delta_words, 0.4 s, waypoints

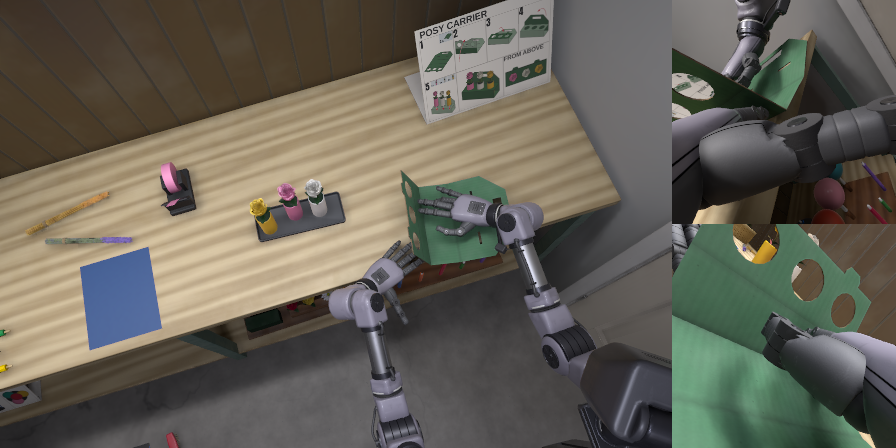R 215 1353 487, -29 95 13, -88 -32 35, 44, tips 64 89 68, 30 143 97, 5 153 102, -16 104 122, -45 124 83. L 58 1372 334, 18 96 23, -73 29 -62, 96, tips 118 1 52, 30 -142 98, 5 -151 106, -20 -145 97, -45 -123 84. Base. Camera 2144, -7 94 34, 100 8 0

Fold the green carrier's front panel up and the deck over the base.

R left 12 down 8 near 5 tipnear 1 ccw 2 tipright 1 open 1t499499500i500501499m500500500r501493502l499501499 L right 7 near 8 ccw 1t500501500i503498498m500498496r500500500l500500500 B500500500
